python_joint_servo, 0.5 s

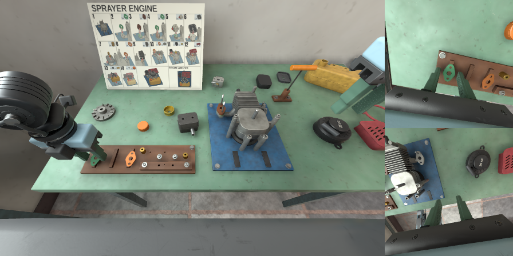R joints 143 66 -85 119 109 -107 55, 415 -320 187, 0 0 -100, 2 -100 0, 35. L joints 134 67 -104 135 -89 85 -113, 379 276 28, 0 0 -100, -1 -100 0, 40. Torso joints 326. Base. Head 0 54. Camera 212 0 396, 58 0 -81, 0 -100 0
right.servo_j([2.493, 1.160, -1.476, 2.076, 1.910, -1.861, 0.958])
right.gripper.move(0.035)
left.servo_j([2.347, 1.163, -1.815, 2.351, -1.546, 1.480, -1.972])
left.gripper.move(0.040)
torso.move(0.326)
base.move(0.000, 0.000, 0.000)
head.move(0.000, 0.951)

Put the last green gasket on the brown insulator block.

left.servo_j([2.339, 1.164, -1.818, 2.352, -1.556, 1.474, -1.972])
left.gripper.move(0.037)
